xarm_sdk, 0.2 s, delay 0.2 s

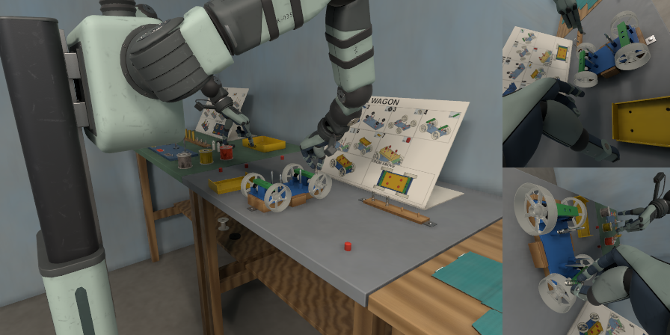R 489 -85 114, 38 17 -91, -30 95 6, 0, tips 12 30 105, 13 48 105, 5 37 60, -9 33 54. L 420 203 141, 0 2 -100, -54 84 2, 61, tips 12 10 103, 13 -89 104, 6 -37 63, -8 -34 56. Base. Camera -120 -728 374, 51 81 -28, 84 -54 -4
right.set_servo_cartesian([489.4, -85.4, 114.2, 176.3, 24.3, -164.3])
right.set_gripper_position(0)
right.move_thumb(12.3, 30.3, 104.6)
right.move_index(13.3, 48.3, 105.5)
right.move_middle(5.4, 36.7, 60.4)
right.move_ring(-8.5, 33.5, 54.2)
left.set_servo_cartesian([420.3, 202.6, 141.3, 178.8, 0.4, -147.1])
left.set_gripper_position(638)
left.move_thumb(12.3, 10.5, 102.9)
left.move_index(12.6, -88.7, 103.5)
left.move_middle(5.6, -36.6, 62.6)
left.move_ring(-8.4, -33.8, 55.5)
base.move(0.0, 0.0, 0.0)

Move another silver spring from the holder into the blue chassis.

right.set_servo_cartesian([446.7, -24.3, 121.6, 175.7, 24.5, -148.2])
right.move_thumb(12.5, 32.7, 104.7)
right.move_index(14.0, 45.9, 105.5)
right.move_middle(5.3, 36.6, 60.2)
right.move_ring(-8.6, 33.5, 54.1)
left.set_servo_cartesian([420.3, 203.0, 141.2, 178.9, 0.4, -147.1])
left.set_gripper_position(635)
left.move_thumb(12.4, 9.9, 103.0)
left.move_index(12.6, -88.2, 103.7)
left.move_middle(5.5, -36.6, 62.3)
left.move_ring(-8.4, -33.8, 55.6)
base.move(0.0, 0.1, 0.0)
